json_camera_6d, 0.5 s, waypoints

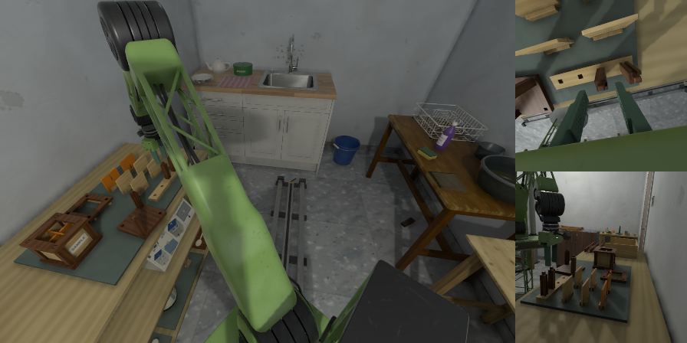R -462 -55 1033, 0 77 64, 19 -63 75, 46. Base. Camera 767, 0 -76 -64
{"arm": {"position": [-0.462, -0.055, 1.033], "rotation": [-0.982, -0.121, 0.143, 0.187, -0.631, 0.753], "gripper": 0.046}, "base": [0.000, 0.000, 0.000]}

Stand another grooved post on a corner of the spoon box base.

{"arm": {"position": [-0.462, -0.013, 1.068], "rotation": [-0.981, -0.126, 0.147, 0.194, -0.636, 0.747], "gripper": 0.046}, "base": [0.000, 0.000, 0.000]}
